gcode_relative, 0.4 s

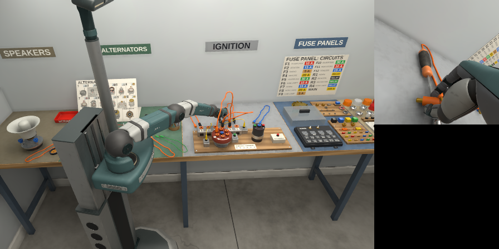R 443 736 885, 13 23 -97, 46 85 26, 6, tips 15 31 124, 16 61 126, 7 44 74. Base. Camera 505 -732 1895, -17 80 -58, 98 20 -2

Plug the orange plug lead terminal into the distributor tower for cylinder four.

G91 G1 X-3.7 Y-1.4 Z9.8 A0.0 B0.0 C0.0 S0.0
M100 (thumb) 4.1 29.9 -14.0
M100 (index) 5.2 -27.7 -15.1
M100 (middle) 0.0 0.0 -3.0
